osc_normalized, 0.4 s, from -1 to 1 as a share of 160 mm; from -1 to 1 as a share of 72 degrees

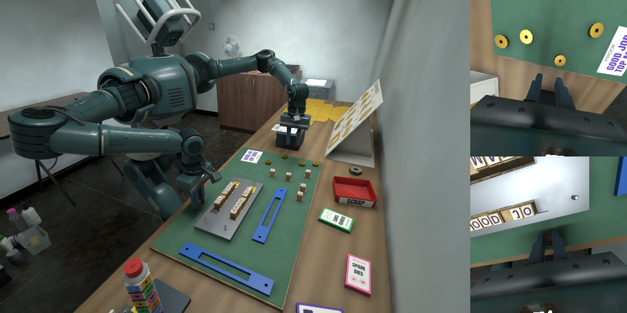R 350 -293 41, 0 0 -100, -1 -100 0, 16. L 531 149 78, 0 0 -100, -100 0 0, 26. Base. Camera 686 -713 511, -38 77 -51, 90 43 -2

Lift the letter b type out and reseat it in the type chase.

[0.112, -0.016, 0.241, 0.000, -0.001, -0.370, 1.00, 0.000, 0.000, 0.000, 0.000, 0.000, 0.000, 0.53, 0.000, 0.000, 0.000]
